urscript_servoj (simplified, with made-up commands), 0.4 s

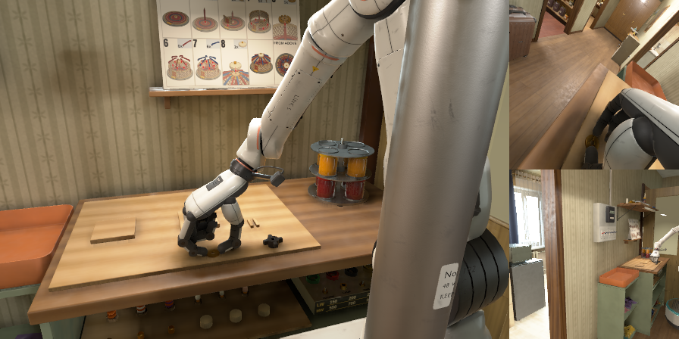R joints -10 12 124 36 58 -132, 458 210 8, 0 0 -100, 0 100 0, 10, tips 25 43 154, 25 86 156, 9 61 101, -14 57 90, -30 56 81. Torso joints 469. Base. Camera -219 321 443, 90 -28 -32, -30 -96 1
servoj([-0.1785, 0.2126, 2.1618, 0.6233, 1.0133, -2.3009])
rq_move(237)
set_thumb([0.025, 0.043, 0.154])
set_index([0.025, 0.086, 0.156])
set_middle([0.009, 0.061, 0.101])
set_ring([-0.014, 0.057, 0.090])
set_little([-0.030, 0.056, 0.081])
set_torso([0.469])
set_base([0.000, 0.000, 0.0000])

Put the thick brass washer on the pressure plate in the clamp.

servoj([-0.1709, 0.1900, 2.1554, 0.5976, 1.0345, -2.2763])
rq_move(255)
set_thumb([0.025, 0.046, 0.153])
set_index([0.025, 0.083, 0.155])
set_middle([0.009, 0.062, 0.095])
set_ring([-0.014, 0.058, 0.085])
set_little([-0.030, 0.058, 0.076])
